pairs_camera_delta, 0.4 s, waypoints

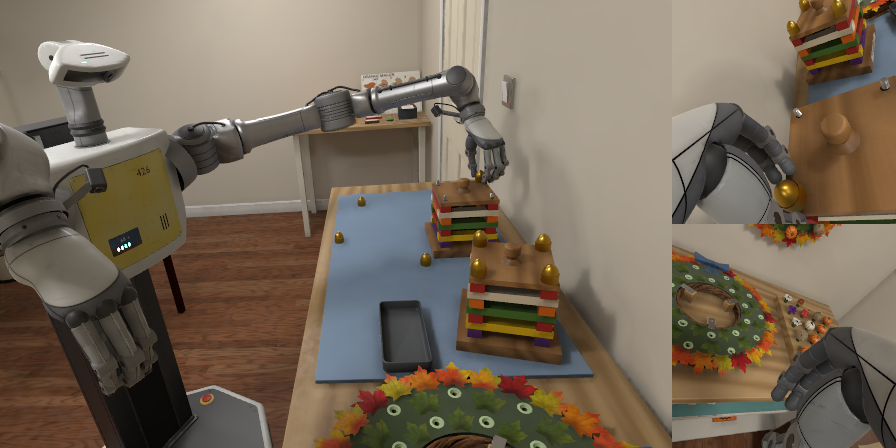R -223 141 452, 8 91 41, 79 20 -59, 30, tips 15 28 134, 25 73 135, 7 74 135, -11 74 132. L 377 -127 1125, 8 91 42, -38 -36 85, 36, tips 14 -24 134, 25 -77 135, 6 -77 135, -12 -77 132. Base. Camera 558, -8 -91 -42

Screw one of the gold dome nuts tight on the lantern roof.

R: position x=+0 y=-1 z=+0 grip=+1 thumb thumb_x=+0 thumb_y=+0 thumb_z=+0 index index_x=+0 index_y=+0 index_z=+0 | L: position x=-1 y=+0 z=+0 rotation rx=-2.6 ry=-29.0 rz=-13.4 grip=+1 thumb thumb_x=+0 thumb_y=+0 thumb_z=+0 index index_x=+0 index_y=+0 index_z=+0 middle middle_x=+0 middle_y=+0 middle_z=+0 ring ring_x=+0 ring_y=+0 ring_z=+0 | base forward=+0 left=+0 turn_left=+0.0
